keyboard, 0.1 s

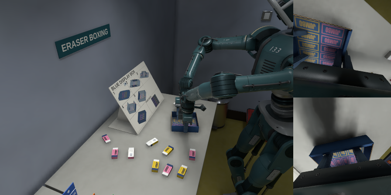R 202 712 985, -3 97 -25, 99 0 -10, 62. L 192 714 874, -1 100 -1, -9 -1 -100, 6. Base. Camera 728, -1 50 87, 100 3 0

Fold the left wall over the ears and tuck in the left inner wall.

R> x1 L> a1 r6 z20
